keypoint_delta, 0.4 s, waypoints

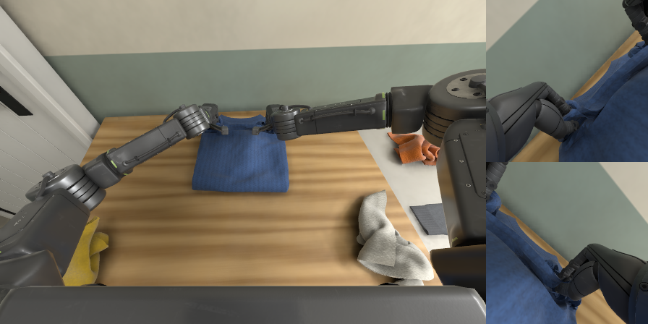R 92 463 494, -1 95 31, -5 -31 95, 4, tips 12 22 105, 19 38 104, 4 39 106, -11 39 102, -23 40 92. L -98 462 496, 4 95 31, -11 31 -94, 3, tips 14 -23 104, 17 -38 104, 3 -38 105, -11 -39 102, -23 -40 92. Base. Head 0 54. Camera 637, 0 82 58, 100 0 0

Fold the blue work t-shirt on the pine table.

R500508501499498505500501496t501514497i498495498m500496498r500500500l500501500 L500508501501498505500501497t500490498i499505498m501503498r500500500l500500500 E501500
